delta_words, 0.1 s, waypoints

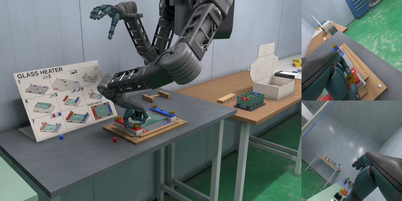R -189 97 1245, -32 70 -64, -30 -71 -63, 96, tips 15 -12 123, 21 106 124, 4 106 125, -13 107 122. L -65 499 1157, 1 100 -1, -83 0 -56, 15, tips 18 -26 106, 17 -68 107, 7 -44 65, -10 -43 57. Base. Camera 546, 0 31 95, 100 0 0

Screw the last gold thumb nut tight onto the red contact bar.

R up 1 tipaway 0 L left 2 near 1 ccw 43 tipleft 1 open 1t499500500i500500500m500501508r500501507 B500500500
